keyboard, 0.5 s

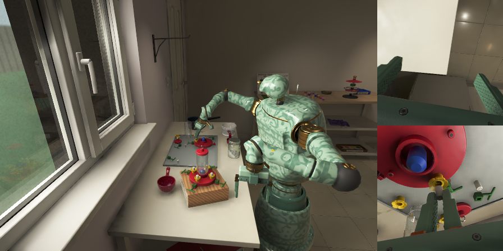R 35 646 1428, -34 92 17, -46 0 -89, 10. L 234 591 694, -4 99 -12, 97 0 -26, 110. Base. Camera 1525, -1 37 93, 100 4 0

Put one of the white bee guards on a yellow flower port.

R> d2 f21 s1 x3
